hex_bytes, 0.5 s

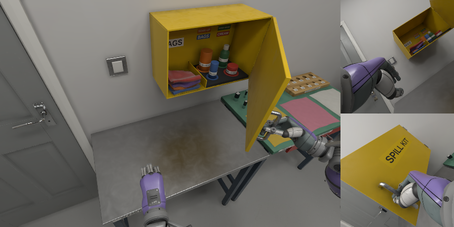R 309 424 373, -100 0 -2, -2 0 100, 0, tips 15 43 123, 22 49 125, 4 45 123, -11 44 120. L -42 572 280, -15 71 69, 16 71 -69, 22, tips 15 -28 124, 21 -65 125, 4 -66 125, -12 -66 122. Base. Camera 824, 1 70 71, 100 -2 0

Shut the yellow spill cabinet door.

8019BEC2E5DF801810FE980C8097FF800800800800800800800800800800800800800800800C42800800800800800800800800800800800800800800800
